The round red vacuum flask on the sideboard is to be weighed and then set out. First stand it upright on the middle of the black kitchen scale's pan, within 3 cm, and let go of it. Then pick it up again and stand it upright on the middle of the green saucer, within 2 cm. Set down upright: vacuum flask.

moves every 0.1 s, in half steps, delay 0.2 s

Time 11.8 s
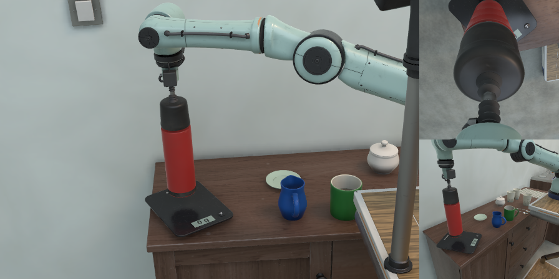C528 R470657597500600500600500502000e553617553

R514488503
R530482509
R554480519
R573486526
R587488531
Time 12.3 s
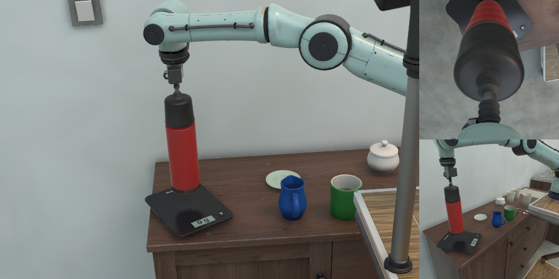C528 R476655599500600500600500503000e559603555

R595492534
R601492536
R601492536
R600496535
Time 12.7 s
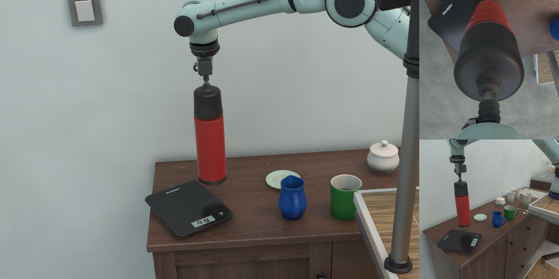C528 R497654607500600500600500502000e573584556

R600498535
R600502535
R598508534
R594518532
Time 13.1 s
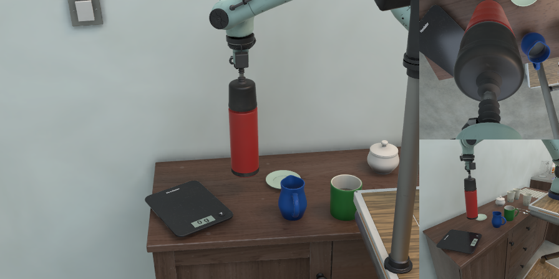C528 R522655617500600500600500502000e585572558

R587528531
R568540524
R546546516
R523538508
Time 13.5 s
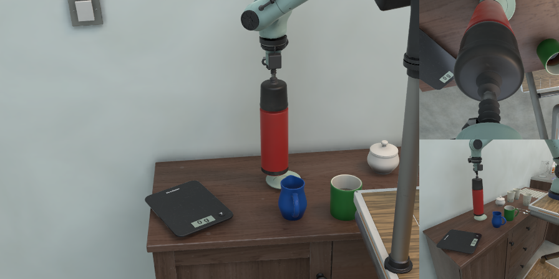C528 R537662623500600500600500502000e593568561

R509528503
R500520497
R500512497
R500504497
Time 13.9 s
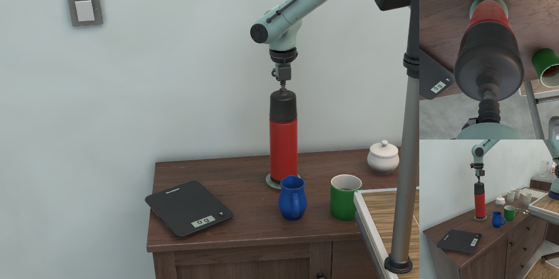C528 R540670624500600500600500502000e592570563

hold
hold
R501502499500500500530
hold
hold
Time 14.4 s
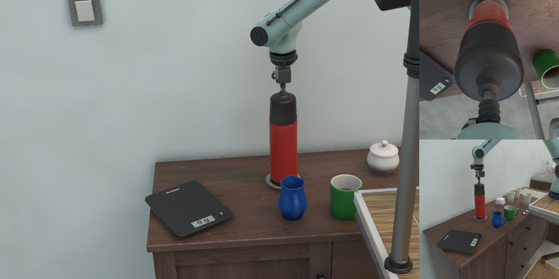C528 R540670624500600500600500502000e592570563

hold
hold
R500498497
hold
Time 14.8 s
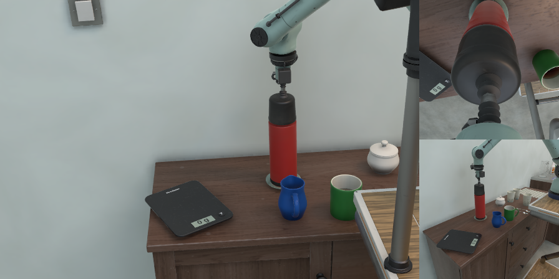C528 R540671624500600500600500502040e591571563

R500496497
R501488499
R501476499
R503458497
R503442494
R511430488
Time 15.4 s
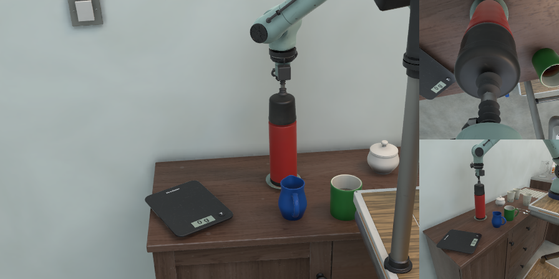C528 R540664624500600500600500502040e593569562

R522420477
R532426467
R539442460
R538458464
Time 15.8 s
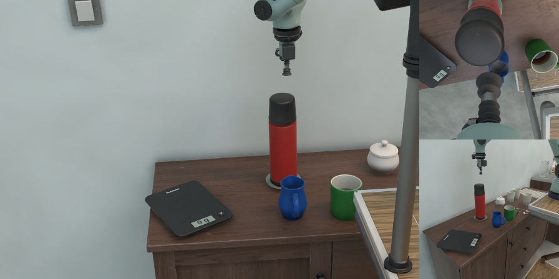C528 R545650620500600500600500502040e601561555

R531472471
R518482481
R507492490
hold
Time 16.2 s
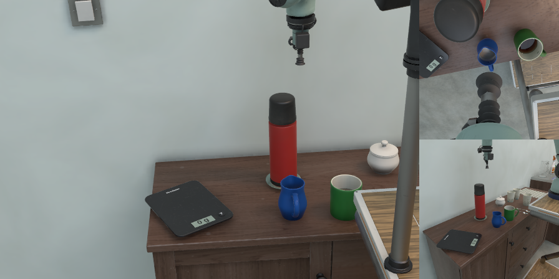C528 R551643613500600500600500502040e608556549

hold
hold
hold
hold
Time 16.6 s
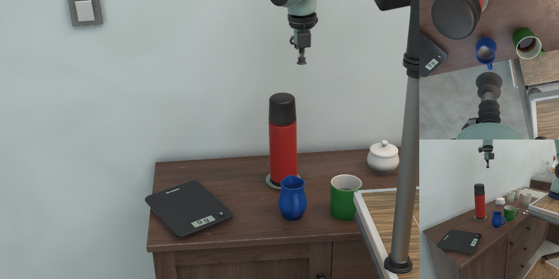C528 R551643613500600500600500502040e608556549

hold
hold
hold
hold
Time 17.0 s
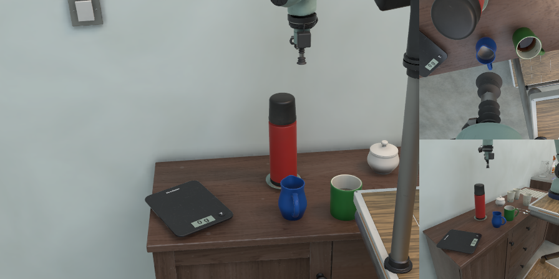C528 R551643613500600500600500502040e608556549

done
